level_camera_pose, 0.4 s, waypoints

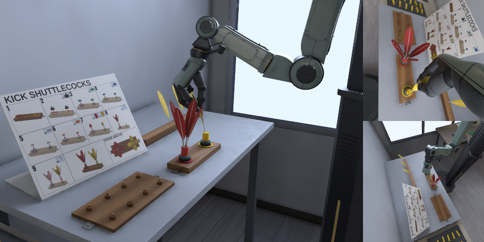R 54 335 1181, 31 94 10, -90 33 -29, 0, tips 21 46 148, 31 60 150, 7 61 150, -13 52 67. Base. Camera 1344, 0 31 95, 100 -1 0
R513584545531594510410533471000t500500500i500500500m500500500r500500500 B500500500

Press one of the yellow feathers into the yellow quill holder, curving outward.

R511581548533594503406533492000t499507497i498495498m501496498
